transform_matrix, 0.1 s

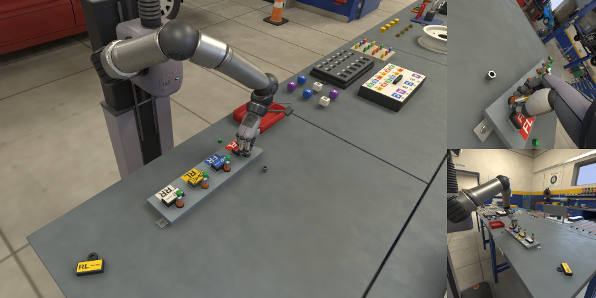R 450 22 888, 0 0 -100, 18 -98 0, 11, tips 13 27 105, 20 50 106, 6 51 106, -9 35 49. Base. Camera 852 -548 1524, -49 55 -68, 72 69 4
matrix: 0.983 0.183 0.001 0.450 0.183 -0.983 0.001 0.022 0.001 0.000 -1.000 0.888; gripper: 0.011; thumb: 0.013 0.027 0.105; index: 0.020 0.050 0.106; middle: 0.006 0.051 0.106; ring: -0.009 0.035 0.049
base: 0.000 0.000 0.000

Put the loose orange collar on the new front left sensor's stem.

matrix: 0.983 0.183 0.001 0.450 0.183 -0.983 0.001 0.022 0.001 -0.001 -1.000 0.888; gripper: 0.000; thumb: 0.013 0.033 0.103; index: 0.019 0.047 0.104; middle: 0.005 0.048 0.104
